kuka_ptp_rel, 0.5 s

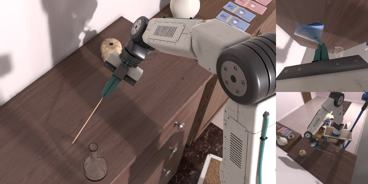R joints 38 13 114 45 70 23, 705 -205 88, 31 60 -73, -93 3 -37, 1. Camera 404 364 956, 20 -57 -80, -92 -39 5

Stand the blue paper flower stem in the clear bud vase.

PTP_REL {A1 -0.68, A2 -4.47, A3 0.85, A4 0.19, A5 -0.74, A6 -2.70}
GRIP(0.0)
